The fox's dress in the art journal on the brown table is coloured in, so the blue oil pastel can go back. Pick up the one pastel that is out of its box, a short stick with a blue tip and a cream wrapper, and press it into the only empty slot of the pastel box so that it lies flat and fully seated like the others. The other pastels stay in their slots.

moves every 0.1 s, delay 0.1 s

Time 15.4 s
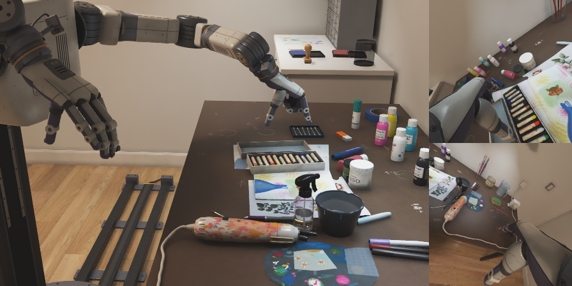C522 R448574435500600500594500467096t515488623i521606624m504606625r487607622l472604602e361561403 L553613568500600500401500489071t515512623i516396624m507457575r490460566l478461559e485564636

hold
hold
hold
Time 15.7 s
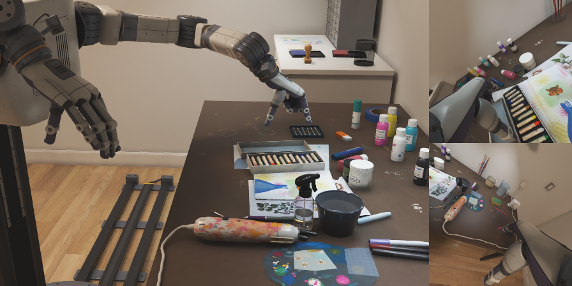C522 R448574435500600500594500467096t515488623i521606624m504606625r487607622l472604602e361561403 L553613568500600500401500489071t515512623i516396624m507457575r490460566l478461559e485564636

hold
hold
hold
hold
hold
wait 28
done
